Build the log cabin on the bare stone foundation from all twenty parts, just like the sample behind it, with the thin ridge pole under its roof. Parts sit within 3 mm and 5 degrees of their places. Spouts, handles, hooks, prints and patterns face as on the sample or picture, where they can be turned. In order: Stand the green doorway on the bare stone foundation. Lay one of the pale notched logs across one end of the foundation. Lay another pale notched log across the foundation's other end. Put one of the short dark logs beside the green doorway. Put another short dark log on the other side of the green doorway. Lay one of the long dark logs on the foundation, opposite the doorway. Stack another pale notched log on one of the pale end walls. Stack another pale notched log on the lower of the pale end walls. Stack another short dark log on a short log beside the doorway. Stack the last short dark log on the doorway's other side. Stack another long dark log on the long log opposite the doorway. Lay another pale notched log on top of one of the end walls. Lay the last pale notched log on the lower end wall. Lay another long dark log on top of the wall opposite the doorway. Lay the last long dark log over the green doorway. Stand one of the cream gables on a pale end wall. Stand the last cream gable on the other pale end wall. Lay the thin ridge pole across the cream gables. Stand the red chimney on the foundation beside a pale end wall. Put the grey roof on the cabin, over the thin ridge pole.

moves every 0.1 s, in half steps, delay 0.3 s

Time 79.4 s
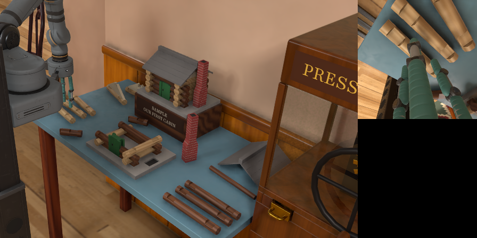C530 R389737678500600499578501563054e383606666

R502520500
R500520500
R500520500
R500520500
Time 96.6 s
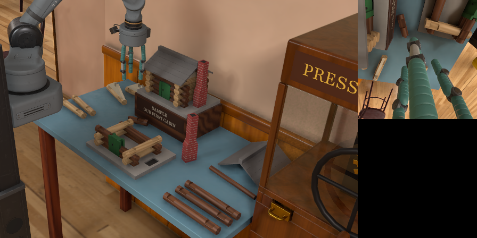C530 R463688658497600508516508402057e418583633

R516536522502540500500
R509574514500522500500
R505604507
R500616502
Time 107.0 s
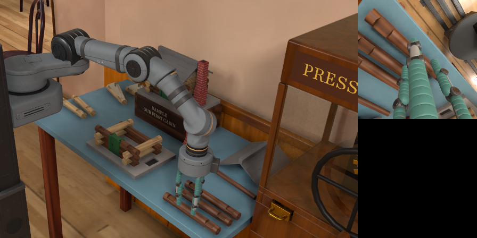C530 R520738528498600501431499428054e479633556

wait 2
R502512502
R503522503
R502524502
R502520500
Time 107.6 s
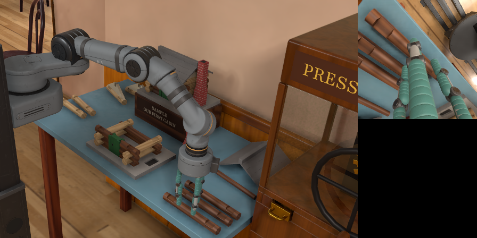C530 R520738528498600501431499428054e479633556

R500520500
R500522500
R500518500
R500514500
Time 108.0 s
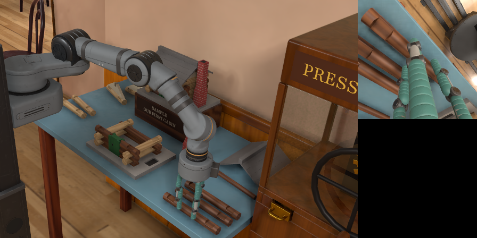C530 R520743529498600501431499428054e480637556

R500508500
hold
hold
R500500500500498500475
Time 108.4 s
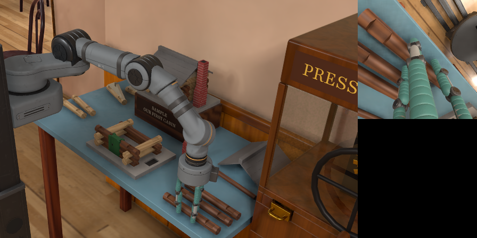C530 R520746529498600501431499428054e480640555

hold
hold
hold
hold
hold
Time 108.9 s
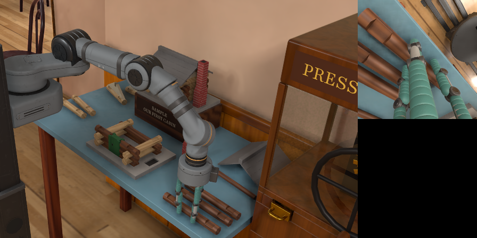C530 R520746529498600501432499427045e480640555

hold
hold
R500498500
R500492500
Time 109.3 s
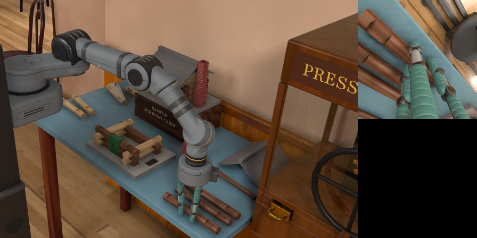C530 R520747529498600501432499427039e480640555

R500482500e497492503
R497464505e492478510
R493448515
R481440539
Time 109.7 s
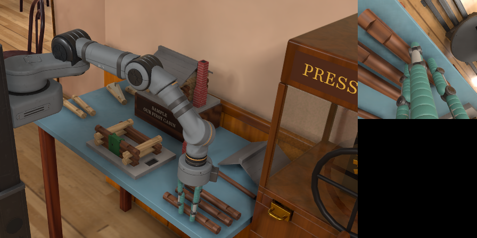C530 R520745529498600501432499427039e480639556

R467442564
R458446585
R452448596500502502500
R449452597
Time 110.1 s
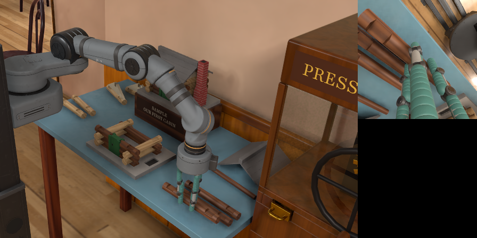C530 R518736532499600501432500427039e477631560

R449456597
R451460600
R450464602
R448474603
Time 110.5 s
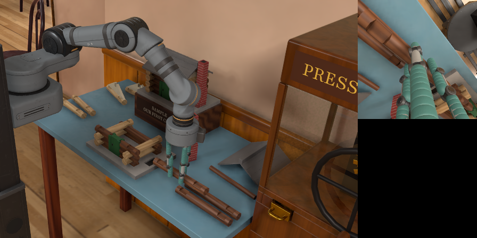C530 R508725552499600500431500428039e467617576

R448488605
R448500605e455484564
R448508605
R449510605
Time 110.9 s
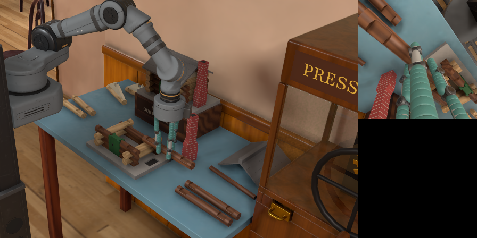C530 R496717576499600500431499428039e454604594

R449512605
R449516605
R448518603
R451520598502502500500
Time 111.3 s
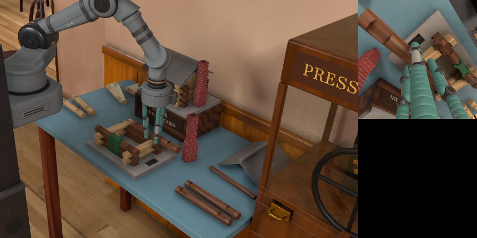C530 R485718598498600500431499428039e445602608

R458522587
R470520561
R482516535
R493508513
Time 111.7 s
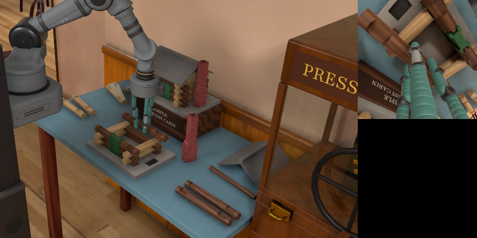C530 R474722620498600500430499428039e438602620

hold
hold
hold
R502502500
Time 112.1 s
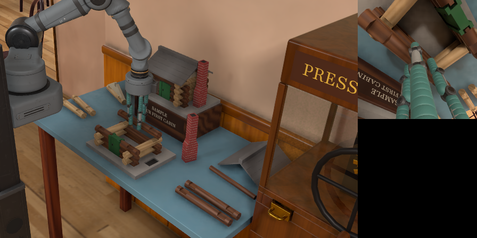C530 R470725626498600500430498428039e438603623

R504506501498498502500
R502516500
R500524500
R500524500
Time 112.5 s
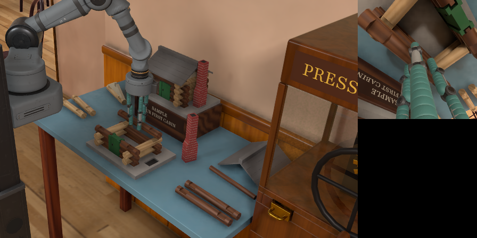C530 R471726626497600500431498428039e438604623

R500520500
R500516500
R502510500
R500506500
